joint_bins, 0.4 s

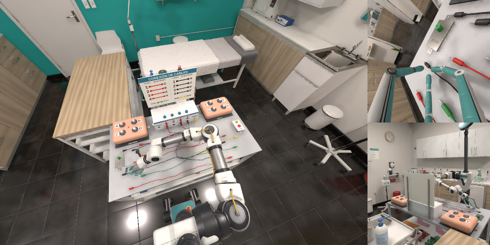R joints 94 14 -105 98 -85 25 -13, 437 300 43, -1 77 -64, 0 -64 -77, 19, tips 0 -22 199, 12 7 199, -11 6 199. Torso joints 257. Base. Camera 152 -23 968, 53 -15 -84, -27 -96 0

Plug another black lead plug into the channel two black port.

120 114 128 112 128 127 124 28 128 128 128 128 128 128 128 128 128 128 128 128 128
